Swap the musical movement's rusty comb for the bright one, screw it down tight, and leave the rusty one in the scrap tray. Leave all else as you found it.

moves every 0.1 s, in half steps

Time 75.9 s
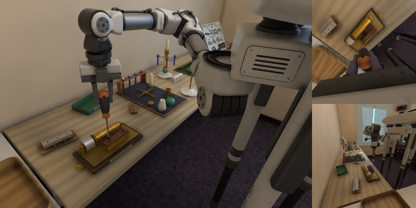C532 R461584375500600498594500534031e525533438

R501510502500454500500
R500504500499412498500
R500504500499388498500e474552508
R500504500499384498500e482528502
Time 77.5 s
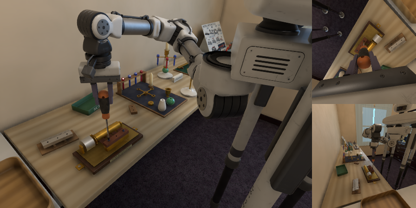C532 R460584375500600502404500471031e520541439

R502504499500382500500e501508502
R502504499500382500500e506500501
R500504500499382498500e501514504
R500504500499382498500e506500501
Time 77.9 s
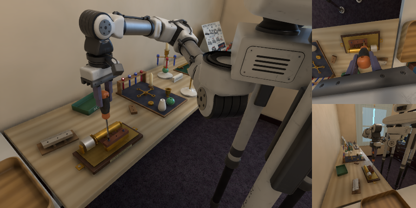C532 R460584375498600501456500410031e521541440

R500504500499382498500e503512505
R503502501499390498500
R502498499500428500500e495520503
R500492500499478498500e506484498
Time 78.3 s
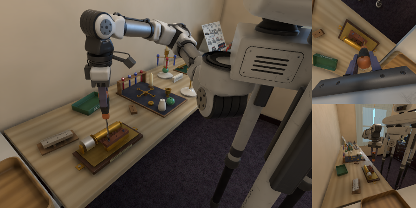C532 R460584375498600500517501401031e521545440

R500490500499542498500e513460494
R502492499500592500500e518446491
R500498500500618500500e520440487
R500500500500622500500
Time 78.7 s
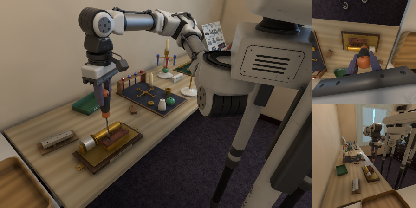C532 R461583375499600501455500411031e524535439

R500498500500622500500e508470490
R500498500500622500500e498494497
R500500500500622500500e496496498
R500500500500622500500e496502501
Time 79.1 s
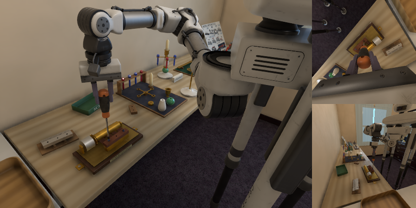C532 R461583375500600502403500477031e525531437

R500500500500624500500e498494497
R498500501499624498500e496500498
R500500500499622498500e499498498
R500500500500622500500e500500500
